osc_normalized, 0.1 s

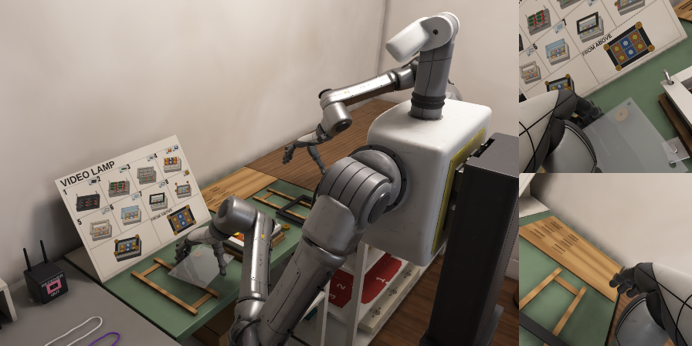R 541 -311 123, 0 0 -100, 100 0 0, 104, tips 7 -24 126, 25 127 126, 7 126 126, -11 127 122. L 524 200 23, 2 1 -100, -97 -22 -2, 104, tips 8 13 131, 25 -117 133, 7 -117 132, -11 -116 130. Base. Camera -246 914 830, 56 -70 -45, -78 -63 1

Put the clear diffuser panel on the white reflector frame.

[0.000, 0.000, 0.000, 0.000, 0.000, 0.000, -1.00, 0.000, 0.000, 0.000, 0.000, 0.000, 0.000, 0.000, 0.000, 0.000, 0.000, 0.000, 0.000, 0.000, 0.000, 0.000, 0.000, 0.000, 0.000, -0.90, -0.001, -0.013, 0.006, 0.000, 0.000, 0.000, 0.000, 0.000, 0.000, 0.000, 0.000, 0.000, 0.000, 0.000, 0.000]
